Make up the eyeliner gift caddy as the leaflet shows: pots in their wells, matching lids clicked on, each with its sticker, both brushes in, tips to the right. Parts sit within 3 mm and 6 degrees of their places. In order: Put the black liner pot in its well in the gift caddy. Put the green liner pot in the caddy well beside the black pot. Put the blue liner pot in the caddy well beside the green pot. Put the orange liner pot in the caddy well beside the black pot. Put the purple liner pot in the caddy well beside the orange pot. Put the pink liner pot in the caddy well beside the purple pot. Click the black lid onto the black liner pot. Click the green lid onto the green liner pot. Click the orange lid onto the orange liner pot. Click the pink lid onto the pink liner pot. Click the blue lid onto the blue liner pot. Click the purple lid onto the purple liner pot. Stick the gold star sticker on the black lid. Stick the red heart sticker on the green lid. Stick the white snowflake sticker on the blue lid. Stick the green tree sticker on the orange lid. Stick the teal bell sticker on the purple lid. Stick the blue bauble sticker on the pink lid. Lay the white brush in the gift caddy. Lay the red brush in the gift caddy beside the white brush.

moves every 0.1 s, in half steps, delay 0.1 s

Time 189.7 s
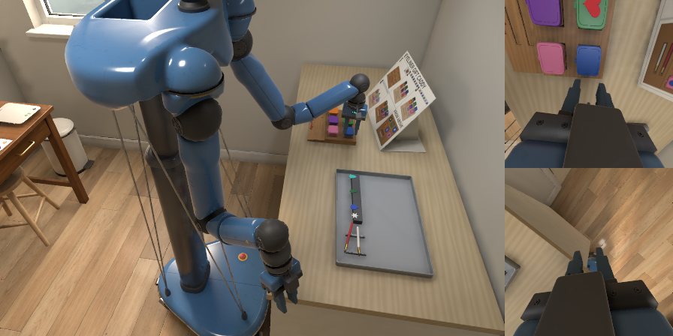C542 R520722364518596478423500436028e467710429 L603732559503600501595498469032e527700543

L481500376499514496500
L481500376499516496500
L483500378496516497500
L483500378496514499500
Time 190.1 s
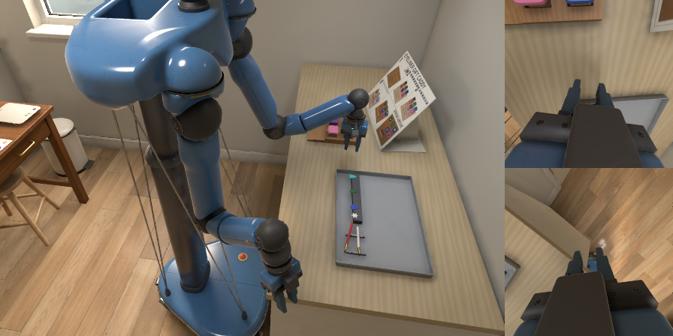C542 R520722364518596478423500436028e467710429 L598733532507600501591494459032e520703533

L483500378498514500500
L483500378498514502500
L483500378497514504500
L483500376499514504500
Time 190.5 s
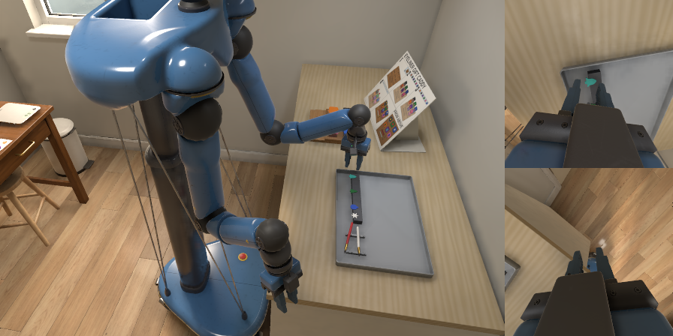C542 R520722365518596478423500436028e467710429 L594733505507600499586493449032e518704526

L483500376501514506500
L485500378500514508500
L484502382501514506500
L484504388501512506500
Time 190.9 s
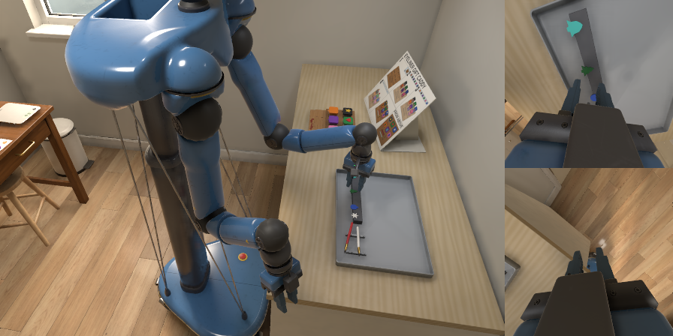C542 R520722364518596478423500436028e467710429 L590733478503600499580497440032e522700515

L486514409501508504500
L491524435
L495526464
L499522485
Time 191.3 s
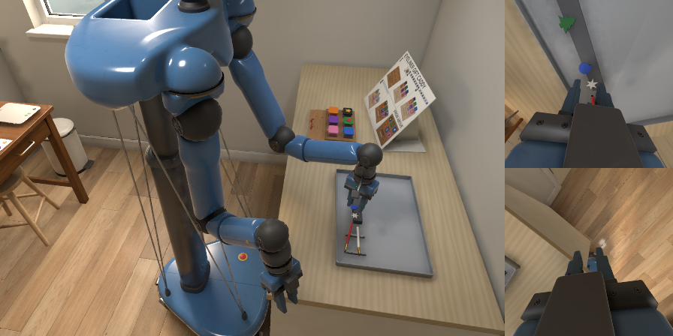C542 R520722364518596478423500436028e467710429 L586736458500600501576501436032e525696505

L501514496
L500504500
hold
hold
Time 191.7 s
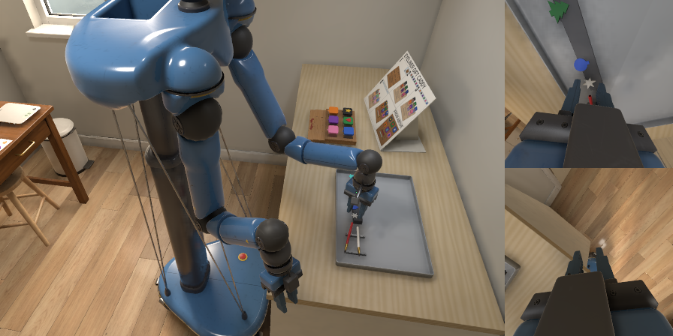C542 R520722365518596478423500436028e467710429 L586739456500600500576500436032e525696504

L500500500
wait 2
L502506500
L502514500
L502514502
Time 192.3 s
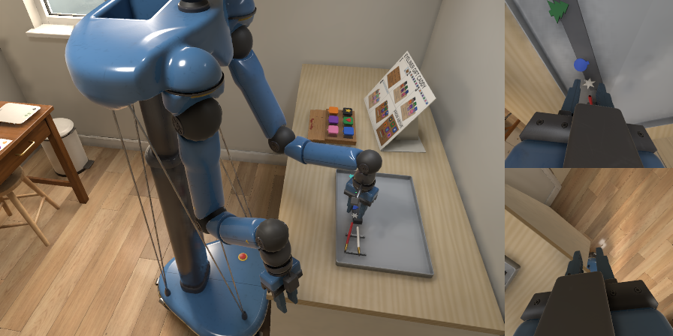C542 R520722364518596478423500436028e467710429 L586740456500600500576500436032e525696504

L500510502
L500508500
L500506500
L500504500
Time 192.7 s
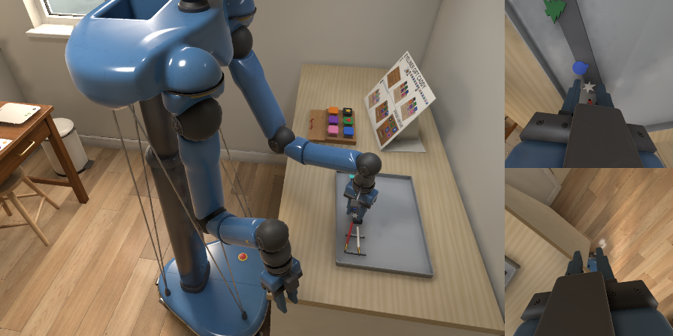C542 R520722364518596478423500436028e467710429 L587743456500600500576500436032e524696505

hold
hold
L500500500500502500497
hold
